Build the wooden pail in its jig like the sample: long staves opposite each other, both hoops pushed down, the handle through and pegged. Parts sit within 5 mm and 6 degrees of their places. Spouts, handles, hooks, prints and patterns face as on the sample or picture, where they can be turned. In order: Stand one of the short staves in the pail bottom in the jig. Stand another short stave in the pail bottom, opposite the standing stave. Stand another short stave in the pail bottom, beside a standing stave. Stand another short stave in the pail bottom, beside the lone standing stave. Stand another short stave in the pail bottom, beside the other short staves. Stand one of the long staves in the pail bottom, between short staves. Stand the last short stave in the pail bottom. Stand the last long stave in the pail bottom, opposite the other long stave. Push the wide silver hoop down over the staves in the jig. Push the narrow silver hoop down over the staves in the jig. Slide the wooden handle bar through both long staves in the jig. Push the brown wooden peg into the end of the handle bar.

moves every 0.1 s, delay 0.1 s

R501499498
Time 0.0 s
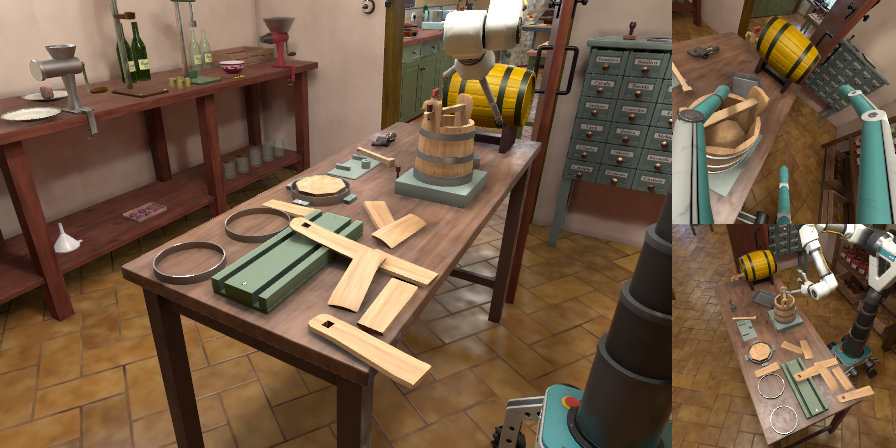C527 R591558550540550577590491458175t500404700i583548700m417548700e609464547

R501494498e501492497
R500485498e502480491
R500470499e508468490
R500455498e515459490
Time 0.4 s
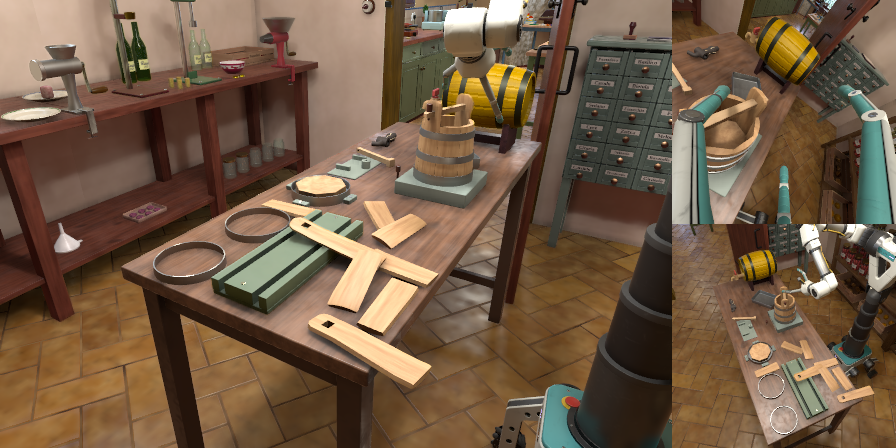C527 R591557550540550577590491458175t500404700i583548700m417548700e609462546

R501450498e517453486
R501454498e517458486
R501467498e512470489
R501480498
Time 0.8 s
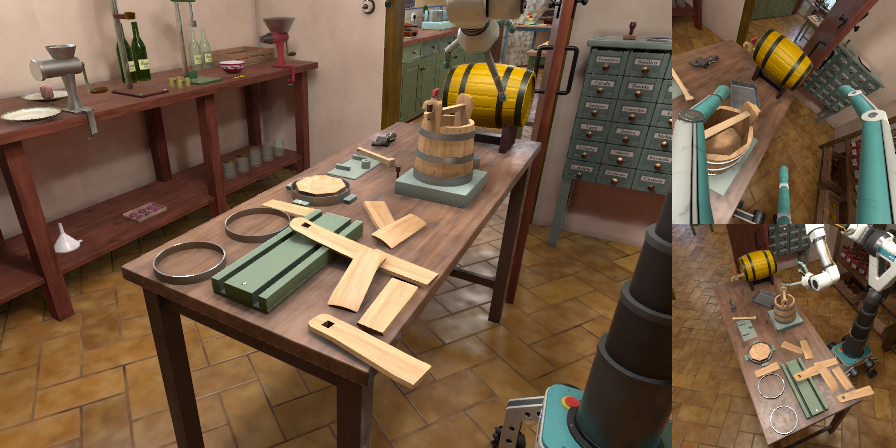C527 R591542549540550577591491459175t500404700i583548700m417548700e614446541

R501491499
hold
hold
hold
hold
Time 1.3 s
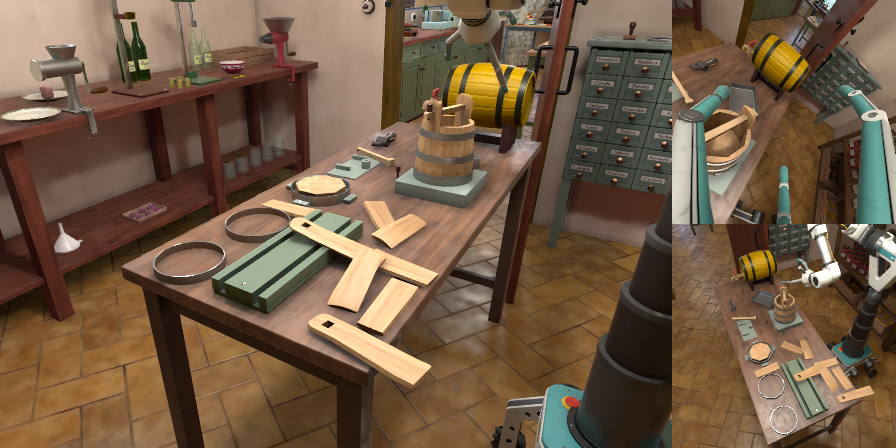C527 R591540550540550577590491458175t500404700i583548700m417548700e615444540

hold
R500498497
hold
hold
R501498498
R501498498
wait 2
B500500501
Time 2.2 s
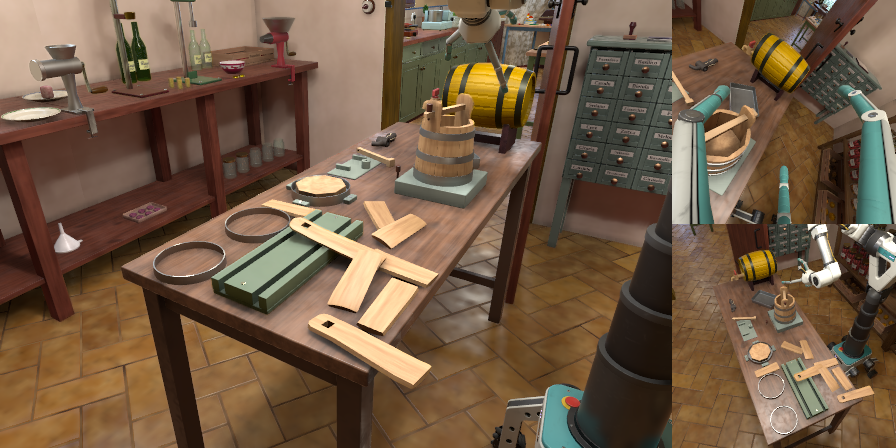C527 R591539549540550577590491458175t500404700i583548700m417548700e615444540

B501499507
B503499518
B505498531
B506497543
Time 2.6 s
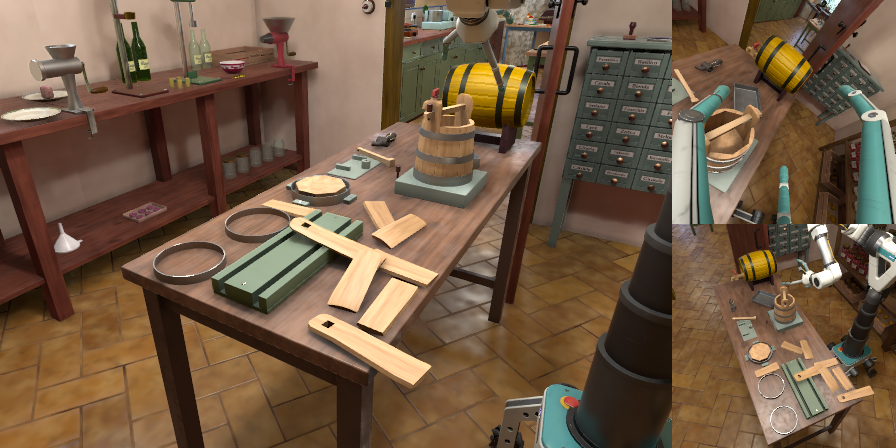C527 R585539547537550578592491463175t500404700i583548700m417548700e610444539

B508495554
B510495563
B511495571
B511495577
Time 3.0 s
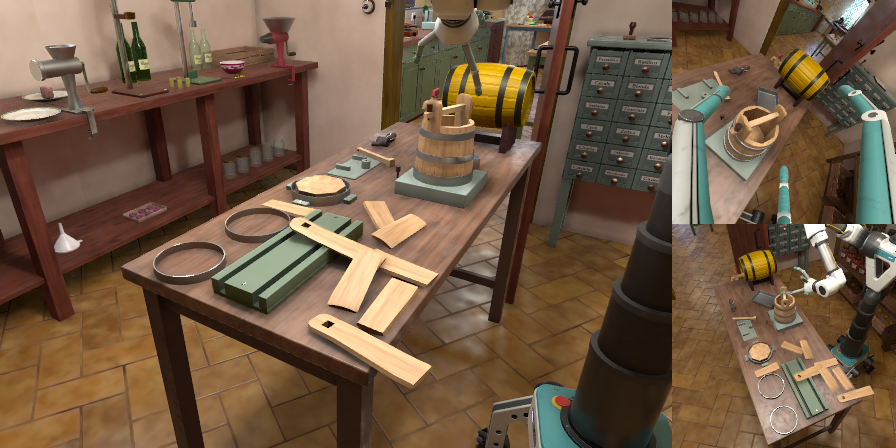C527 R565539536523550583597491479175t500404700i583548700m417548700e590444532

B512494581
B513494582
B513494582
B512494579
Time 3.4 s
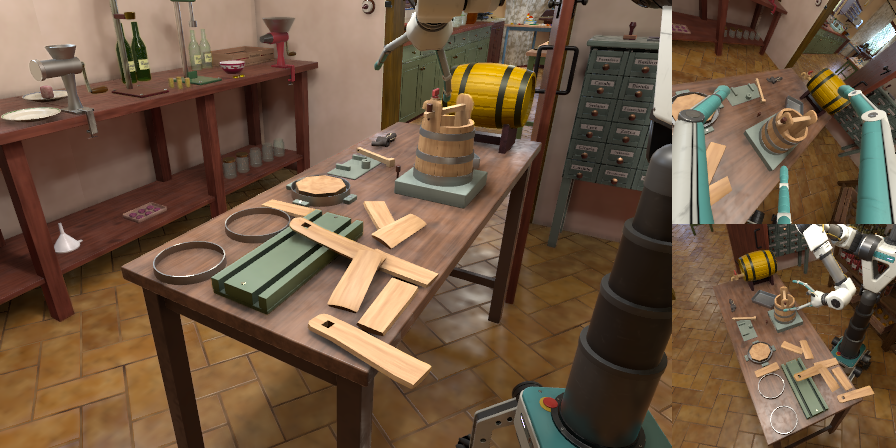C527 R541539516503550586600491502175t500404700i583548700m417548700e567444518

B511494575
B510495569
B509496561
B508496550
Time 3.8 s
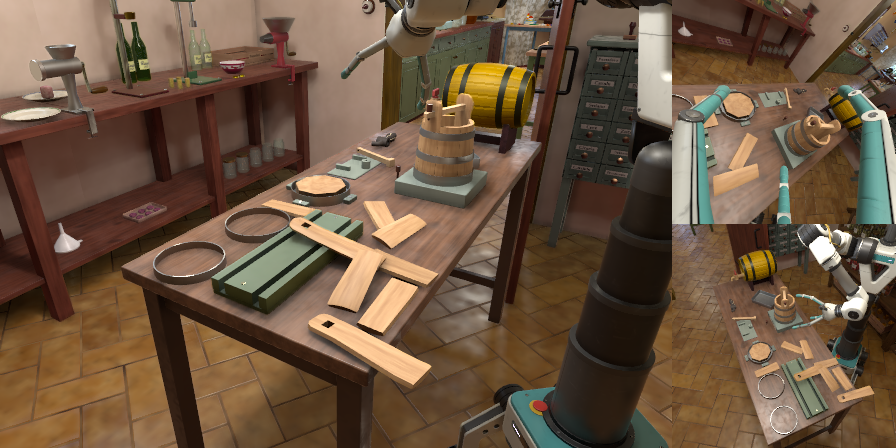C527 R526539497487550586598491520175t500404700i583548700m417548700e553444506

B506497539
B504498527
B502499514
hold
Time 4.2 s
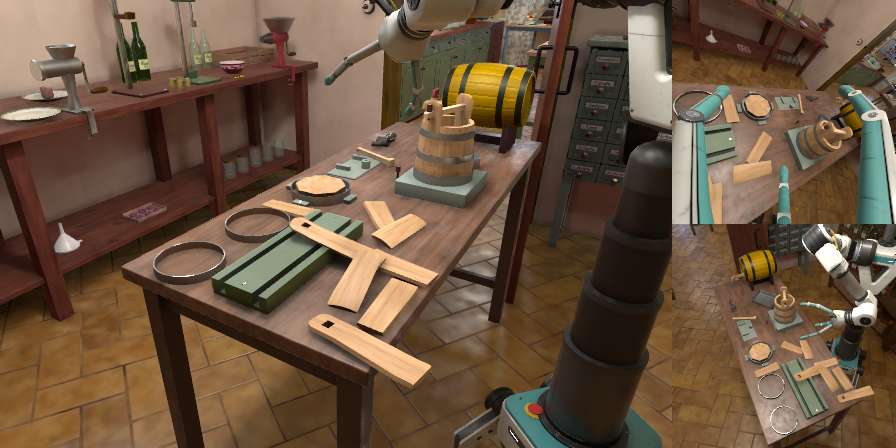C527 R519539485479550584595491529175t500404700i583548700m417548700e544444495

hold
hold
hold
hold
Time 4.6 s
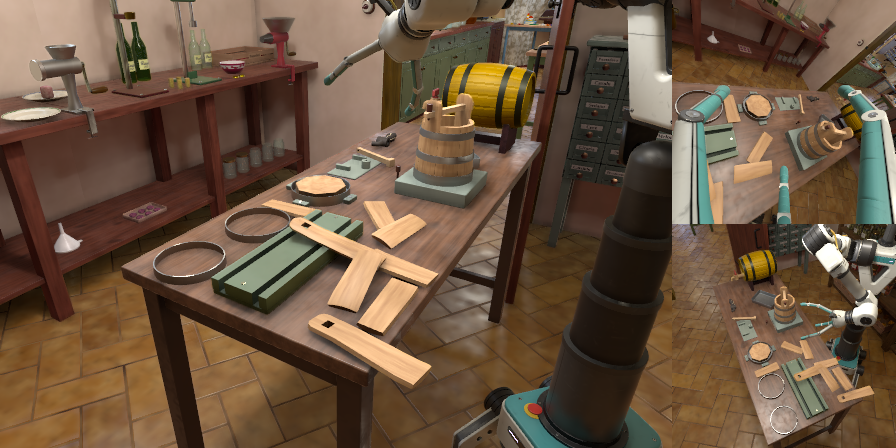C527 R519539485479550584595491530175t500404700i583548700m417548700e543444495

R501507491499501499500t500503500i497499500m503499500
R501516482497503499500t500509500i492496500m508496500
R499530469495505498500t500512500i490494500m510494500
R498540458493507497500t500511500i491494500m509494500
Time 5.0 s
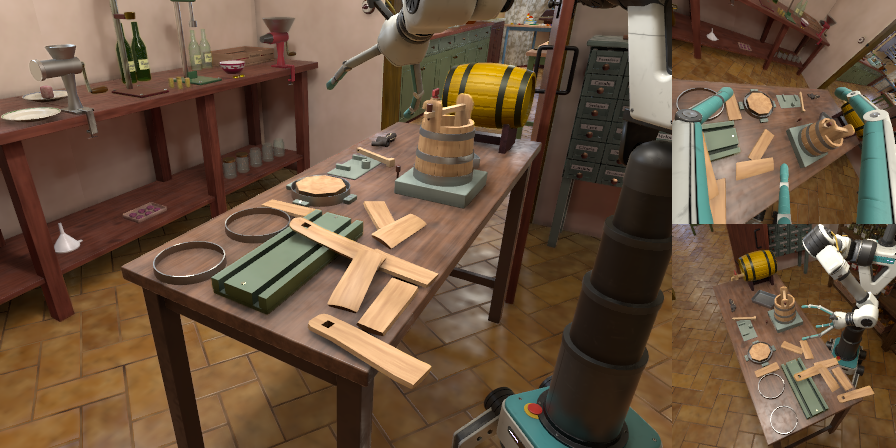C527 R519543481481552583596491528160t500414700i575543700m425543700e541447491

R498548450492509496500t500511500i491494500m509494500
R498551447491509496500t500511500i491495500m509495500e485542463
R499552447491510496500t500511500i490495500m509495500e487544463
R498553446490509496500t500511500i490495500m510495500e490544464
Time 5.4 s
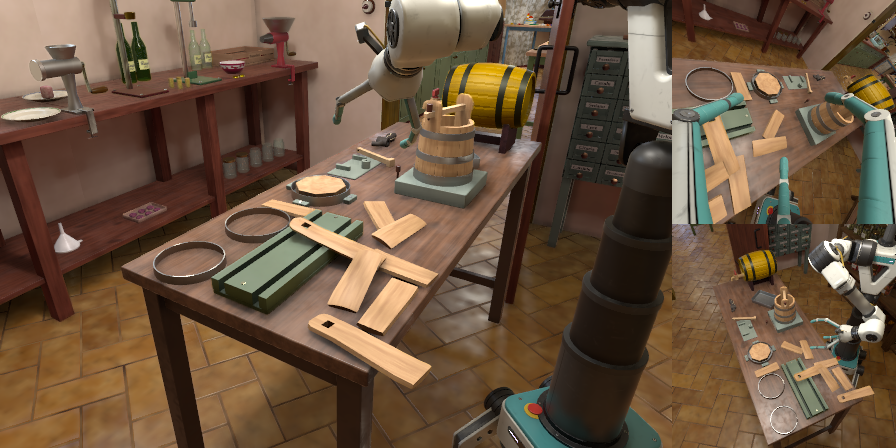C527 R518559466491560580597488519131t500429700i562536700m437536700e537459480

R499553447490509496500t500511500i491494500m510495500e491548465
R498553447490509496500t500511500i491494500m510494500e494548467
R498553447490509496500t500511500i490494500m510494500e496551467
R498553447490509496500t500511500i490495500m510494500e499552467
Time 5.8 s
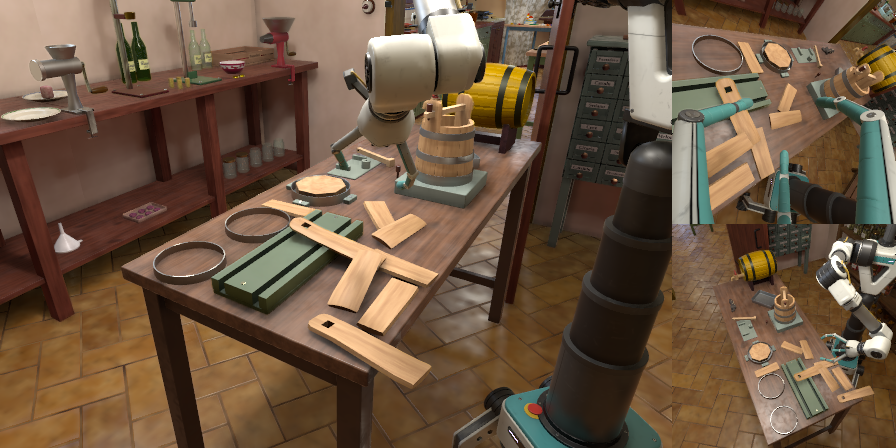C527 R518574451501566575598486511105t500442700i552529700m449530700e535470471

R498554447490509496500t500511500i490494500m510494500e502554467
R498553447490509496500t500501500i498499500m501499500e506553465
R498553447490510496500t500511498i486492498m514492498
R499553448490510496500t500503500i498499500m502499500
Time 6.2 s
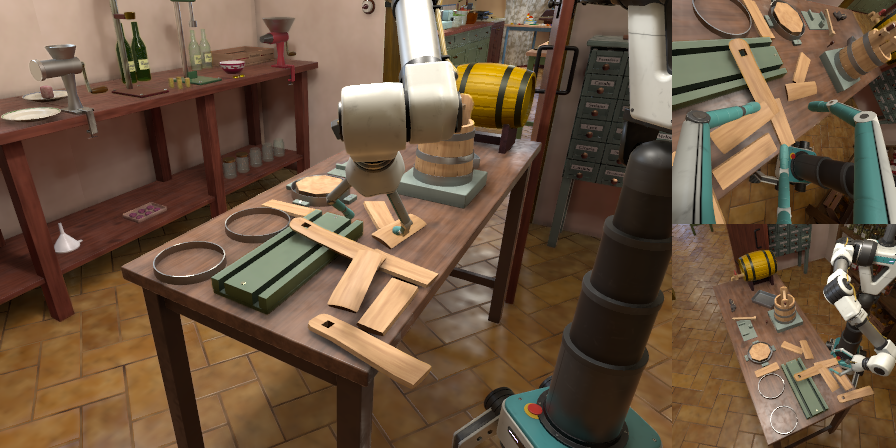C527 R518593433513574566598481502079t500454699i539523699m460523699e536490458

R499554448490509497500t500505500i494497500m506497500
R498553449491509497500t500498501i502501501m498501501
R499546456492507497500
R500536465493506498500t500499500i502501500m498501500
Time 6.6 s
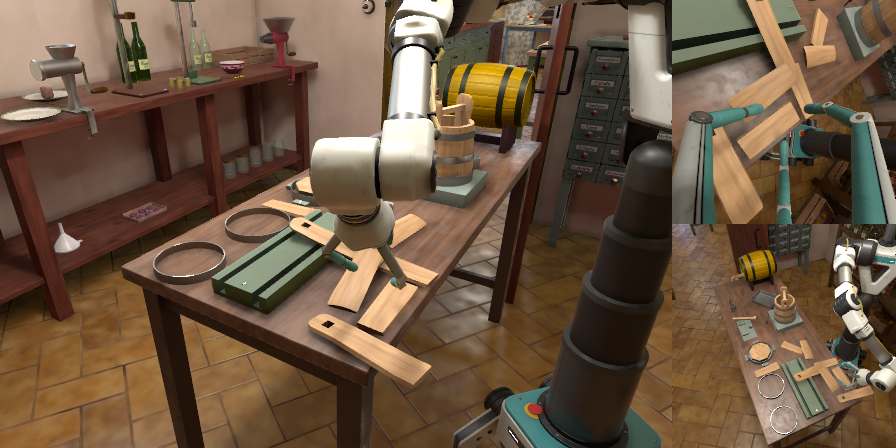C527 R518608418522578558597477495072t500457700i536521700m464521700e541505449

R500522478495504499500
hold
hold
hold
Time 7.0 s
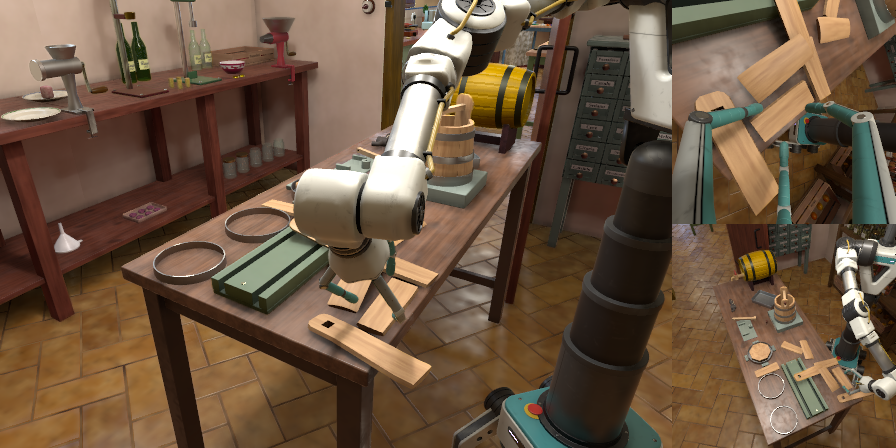C527 R518616411526581553596475492074t500457700i538522700m462522700e549518439

hold
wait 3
R502498501
R502498502
hold
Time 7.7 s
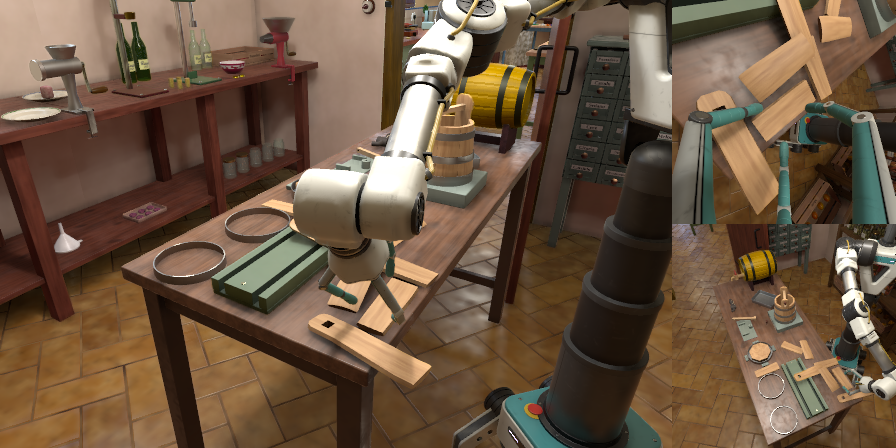C527 R518616410525581553596475492074t500457700i538522700m462522700e549517439

hold
hold
hold
R502506500
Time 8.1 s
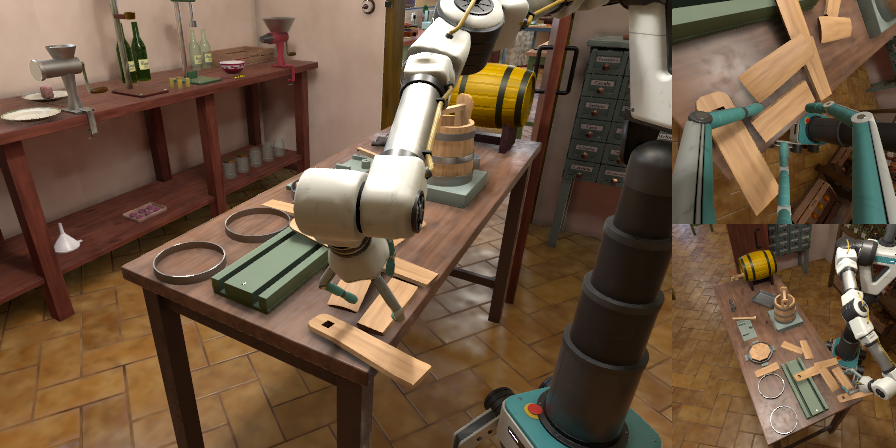C527 R518616411525581553596475492074t500457700i538522700m462522700e549517440

R502513499501500501500
R503520499e521529487
R503522498
R502518498500500501500
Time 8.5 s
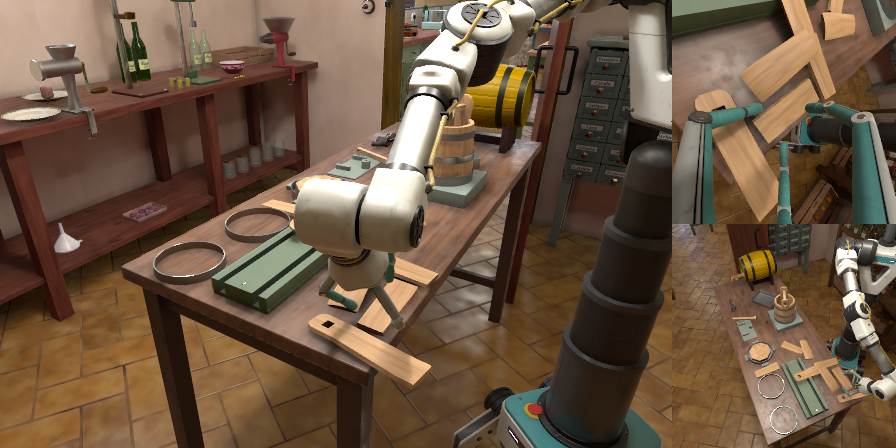C527 R517621410525581554597475492074t500457700i538522700m462522700e553524436

R503514501e533529478
R504508502e516518493
Re501510505
R504502503
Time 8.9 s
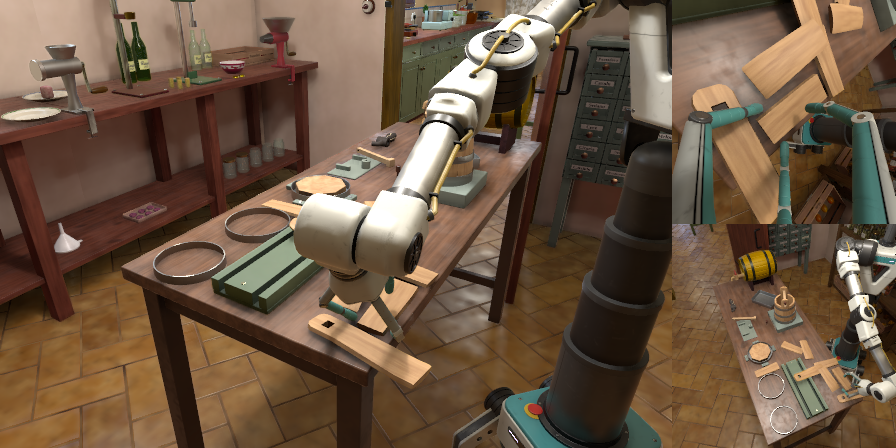C527 R518624410525581553597476492073t500457700i538522700m465522699e561530432

hold
Rm495500501
Rm494499501
Rm493499502
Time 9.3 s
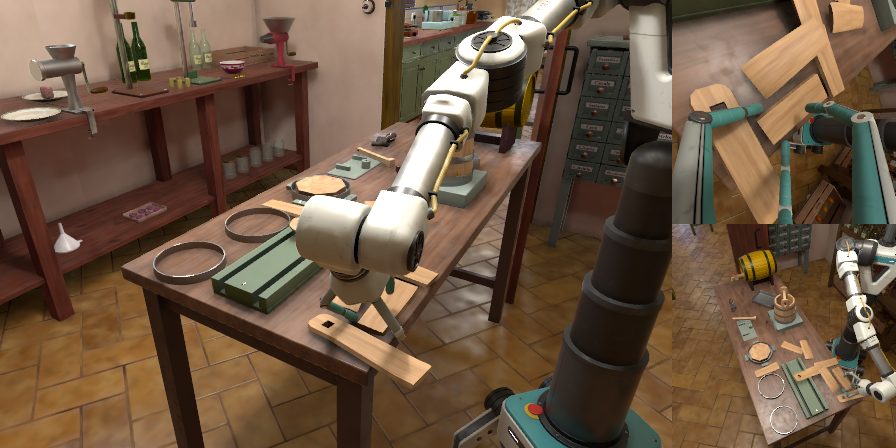C527 R518625410525581553597476492072t500457700i538522700m466522699e558530434

hold
Rt500503500i497499500m498497501
R502499501t500508500i493496500m505494501e509503492
R502498501t500512500i490494500m509492501e515505486
Rt500512500i490494500m509492500e515504485
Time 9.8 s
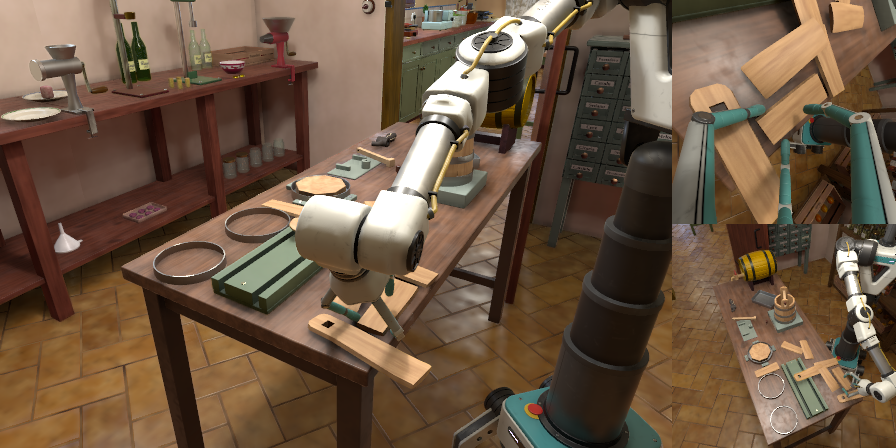C527 R518625410525581553597475492061t500463700i533519700m470520699e558530434

Rt500499500i489494500m499499500
Rt500504499i496498499m506494498
Rt500510497i493496497m513490496
Rt500515496i489493495m519488494
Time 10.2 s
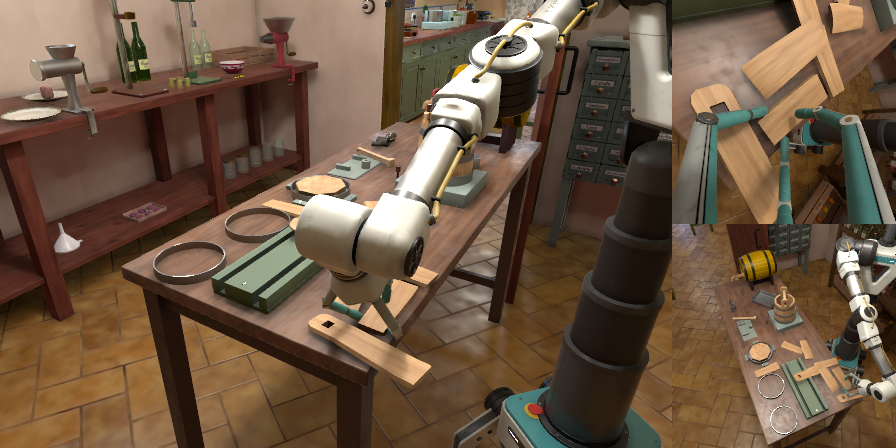C527 R518625410525581553597476491049t500466700i522513699m473517700e563531430

Rm516488495
Rt500515497i493496498m515484495
Rm512481496
hold
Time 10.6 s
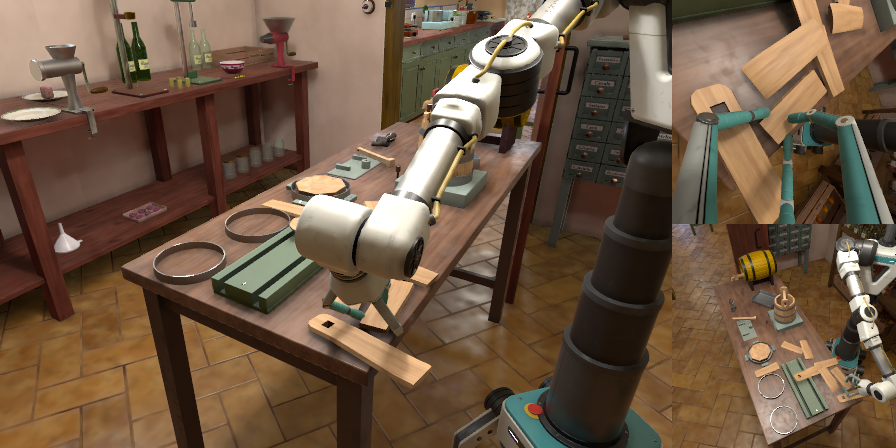C527 R518625410525581553597476492035t500470698i510506694m478520699e563531430

Rm512480495
hold
R503497502m512479494e504503496
Re504502496
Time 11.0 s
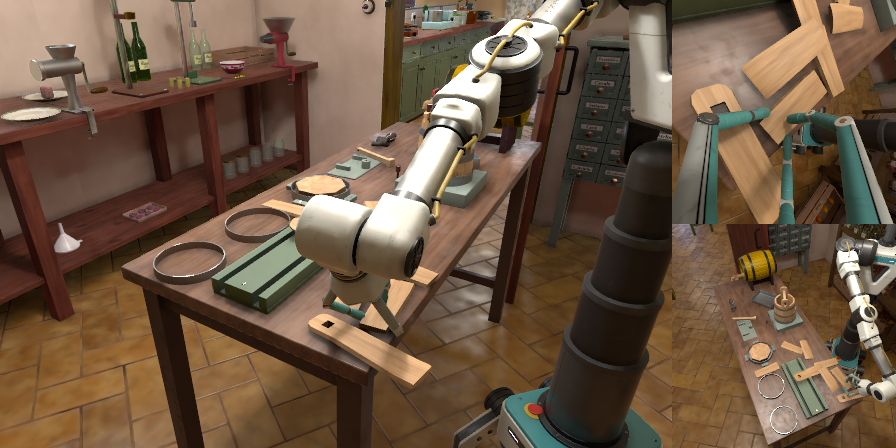C527 R518625410525581553597476492035t500469699i510506694m478519699e563531430

Re503503498
Rm512479494e500502500
Re498501501
Re498500500
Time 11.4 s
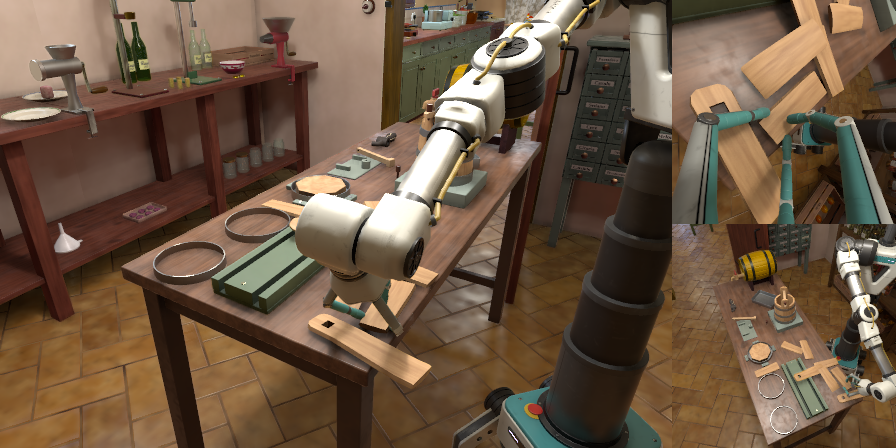C527 R518624410525581553597476492035t500469699i510506694m477519699e564532429

Re498500500
Rm512479494e498500500
Re497500501
R503501502t500507499m506490498e486501513
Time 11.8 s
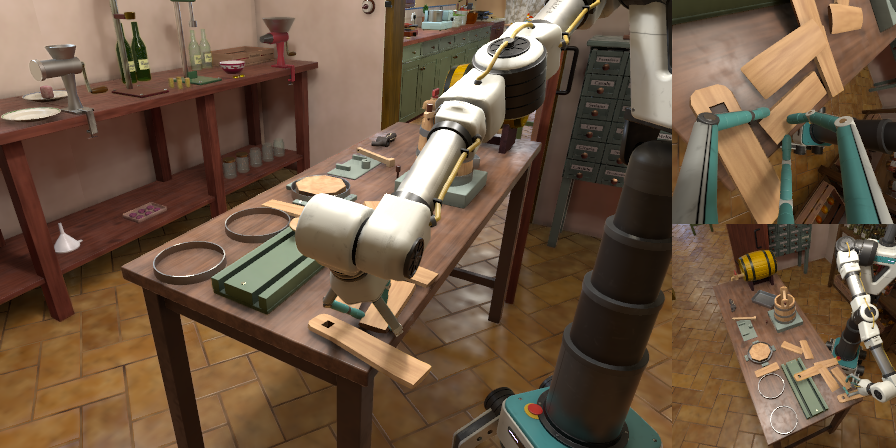C527 R518624410525581554597476492035t500469699i510506694m477518699e564532429

R503501502499499500500t500501500m501500500e469502536
R502499503496498501500t500499500i501501500m499501500e454504555
R502497504493497501500t500499500i502501500m498500500
R503497506491496501500t500498500i503501500m498500500
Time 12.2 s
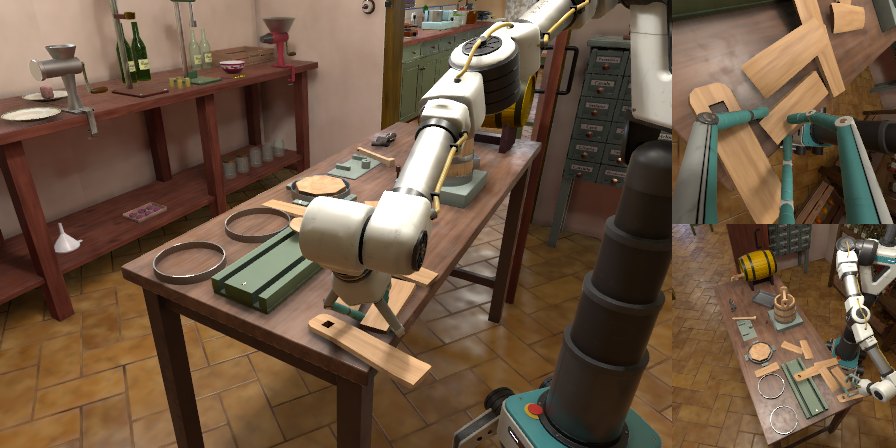C527 R518625410523582552597476494039t500467699i511506694m476521699e553532442

R504498506490496501500t500497500i503502500m497500500e469498551
R504498505491496500500t500491500i514508503m491501500e478498541
R504498503492497500500t500488500i522513504m488502500e484497530
R503499501t500507500i504502504m504493500
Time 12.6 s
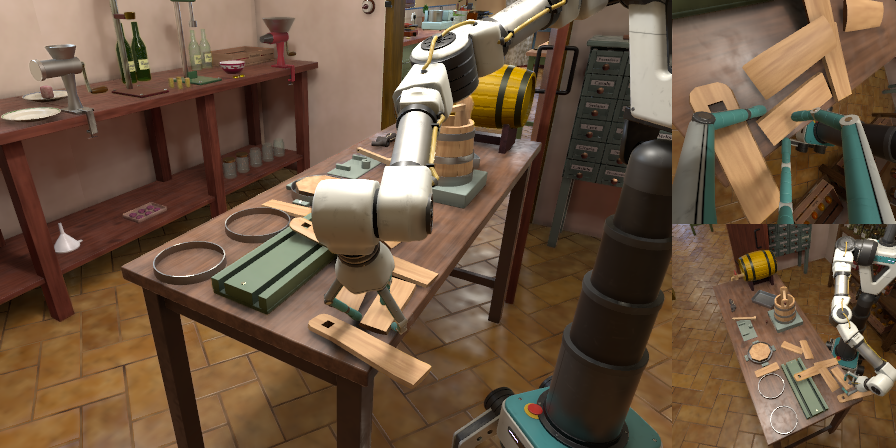C527 R518625412520587545597477501062t500457699i526515697m467522699e545532457

R502500499497499500500i499499502
R500501498t500511500i492495501m510493500
R500501496t500498500m499500500
R500501496t500504499i495497498m506494498
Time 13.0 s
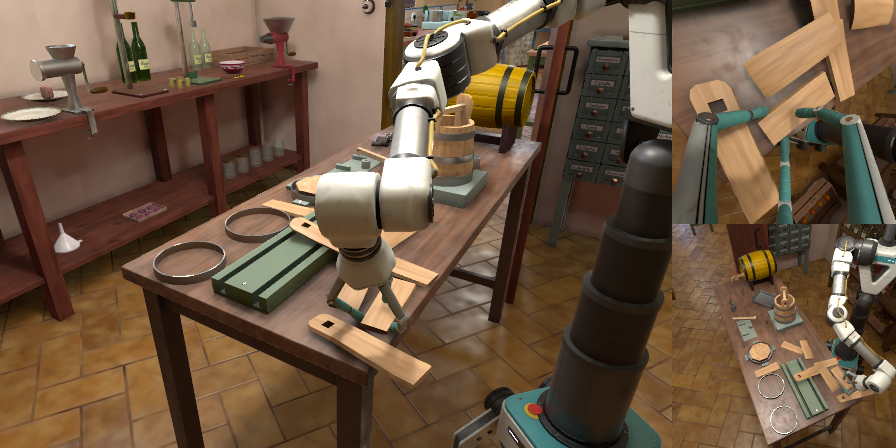C527 R518625411520588543597477502049t500466699i522513700m472518700e544532459

Rt500510498i490494496m512489496
R500501498t500516497i486492495m516487495
Rm514486496
R501499499498500501500t500515497i493496498m514483496
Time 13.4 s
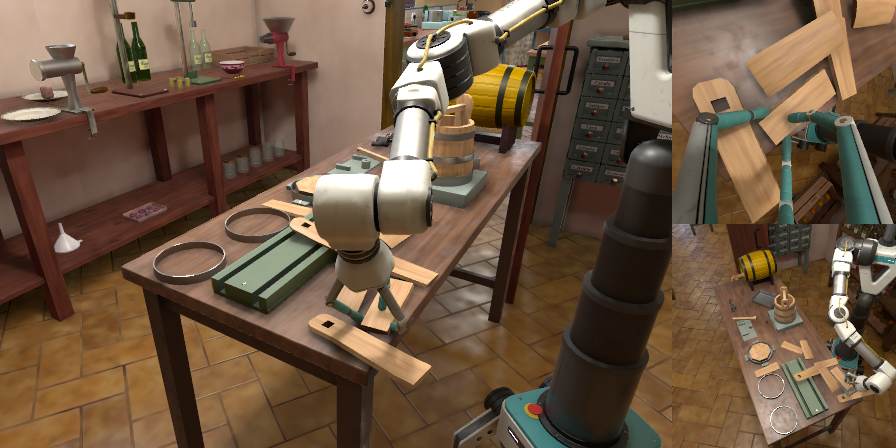C527 R518626411520588543597477502035t500468699i508504695m476520699e545532457

R502494500495500503500m513481495
R503487503490500505500i499500500m512480495
R504479507484500508500
R505472511480500509500
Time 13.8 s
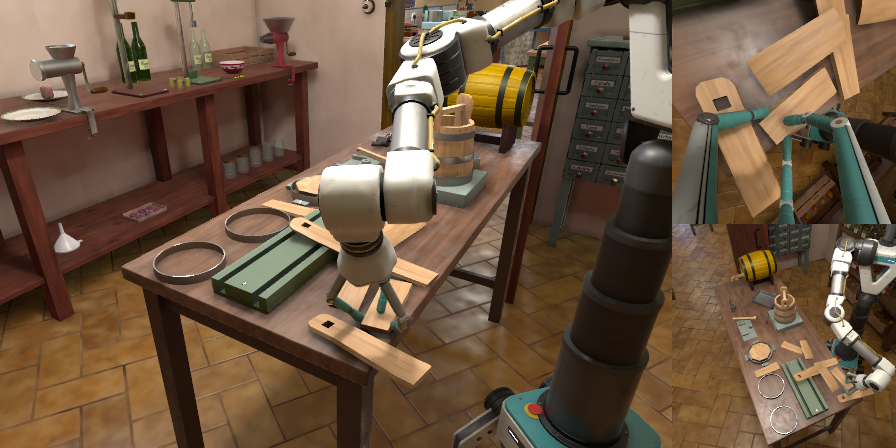C527 R518624410517591537598480503033t500468699i505503694m476520699e542532462

R507468513477500511500
R509467514477500511500m512480495
R511468515476500511500
R512470517477500511500
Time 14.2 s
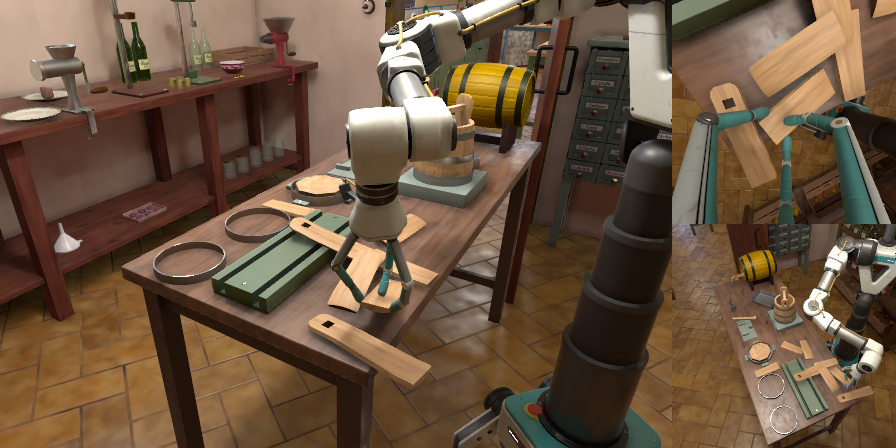C527 R519616413506599515600493507033t500468699i505503694m476519699e536530487

R512472519476500511500m511480495
R512474520477500511500
R513476521476500511500
R514479523477500511500
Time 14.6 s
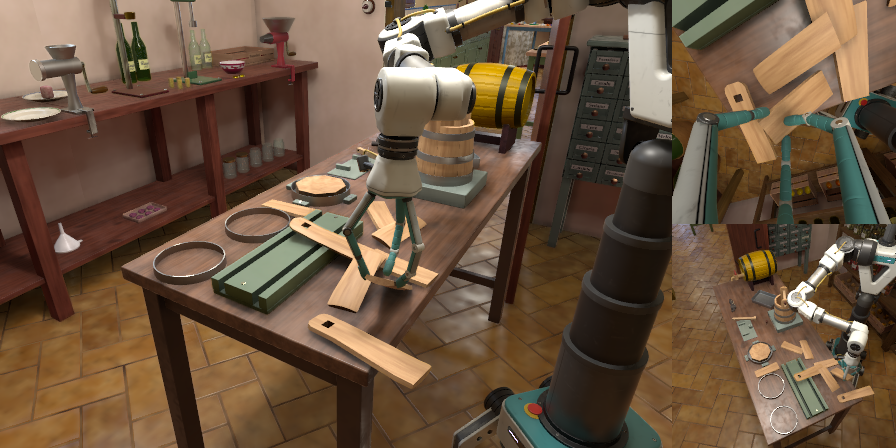C527 R521608417494599490600507507033t500468699i505503694m475518699e537529512

R514481524476500511500
R515484525477499511500
R515486526476499511500m511480495
R515489526477499511500
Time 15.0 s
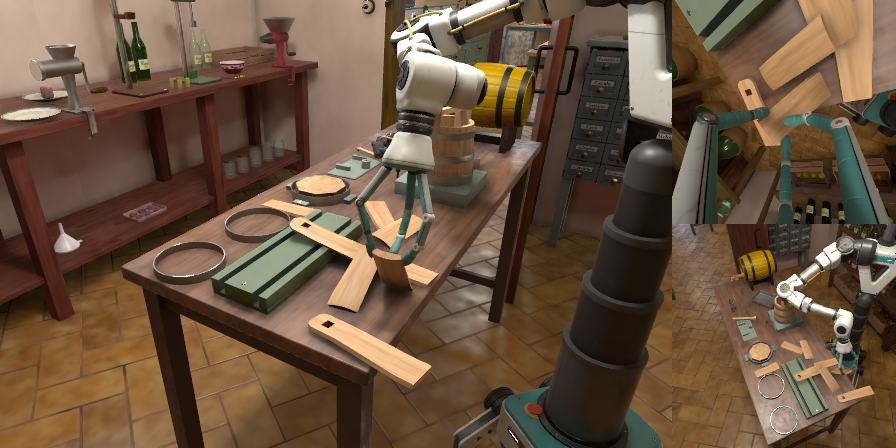C527 R524602424481591463598521503033t500468699i505503694m475518699e550531541

R515491527477500511500
R515494525478500511500
R514496523480500510500
R513496520483500509500
